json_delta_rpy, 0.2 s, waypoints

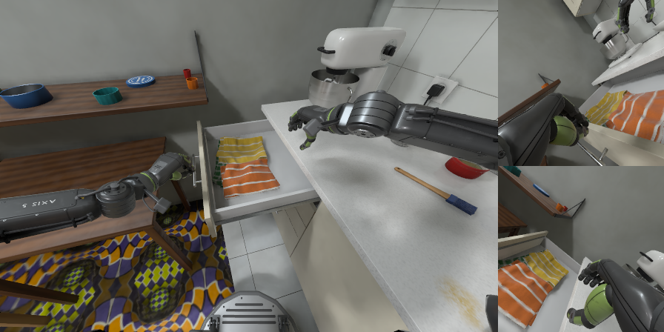R 527 -149 1040, 31 11 -94, 89 33 33, 56, tips 15 11 124, 21 82 125, 4 82 125, -13 83 122, -28 85 109. L 491 201 926, 54 -26 -80, -74 31 -60, 0, tips 15 -41 124, 21 -51 126, 4 -52 125, -12 -51 122, -28 -53 110. Base. Head 0 45. Camera 103 1 1338, 71 0 -71, 0 -100 0

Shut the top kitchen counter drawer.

{"right": {"position": {"x": -23.4, "y": -16.5, "z": 16.4}, "rotation": {"roll": 0.3, "pitch": 0.1, "yaw": -2.1}, "thumb": {"thumb_x": 0.1, "thumb_y": 0.0, "thumb_z": 0.0}, "index": {"index_x": 0.0, "index_y": 0.2, "index_z": 0.0}, "middle": {"middle_x": 0.1, "middle_y": 0.4, "middle_z": 0.0}, "ring": {"ring_x": 0.0, "ring_y": 0.2, "ring_z": 0.0}, "little": {"little_x": 0.0, "little_y": -0.3, "little_z": -0.2}}, "left": {"position": {"x": -17.9, "y": 14.5, "z": -17.9}, "rotation": {"roll": -1.6, "pitch": -4.3, "yaw": -4.3}, "thumb": {"thumb_x": 1.5, "thumb_y": -12.7, "thumb_z": -4.5}, "index": {"index_x": -1.1, "index_y": 7.5, "index_z": -3.0}, "middle": {"middle_x": 0.0, "middle_y": 3.3, "middle_z": -1.4}, "ring": {"ring_x": 0.0, "ring_y": -0.6, "ring_z": -0.2}, "little": {"little_x": 0.5, "little_y": -0.4, "little_z": 0.0}}, "base": {"forward": 0.2, "left": 0.0, "turn_left": 0.0}}
